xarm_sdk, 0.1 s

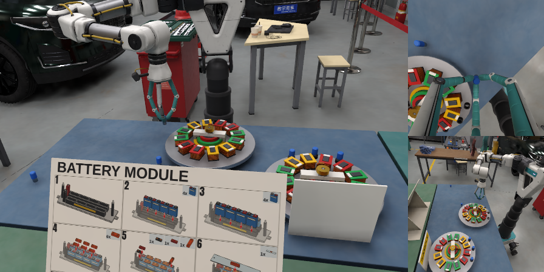R 360 -205 78, 0 0 -100, -100 0 0, 11, tips 0 -12 199, 12 7 199, -9 5 199. Base. Camera 1373 -24 573, -87 -4 -49, -2 100 -4
arm.set_servo_cartesian([360.4, -204.5, 77.7, 179.9, -0.1, -90.2])
arm.set_gripper_position(55)
arm.move_thumb(0.0, -12.1, 198.8)
arm.move_index(12.0, 6.5, 199.3)
arm.move_middle(-9.1, 5.1, 198.8)
base.move(0.0, 0.0, 0.0)

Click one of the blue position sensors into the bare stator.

arm.set_servo_cartesian([342.7, -133.7, 77.6, 179.8, -0.1, -77.2])
arm.set_gripper_position(0)
arm.move_thumb(0.0, 1.8, 193.8)
arm.move_index(-6.3, -5.8, 191.3)
arm.move_middle(7.1, -4.4, 191.7)
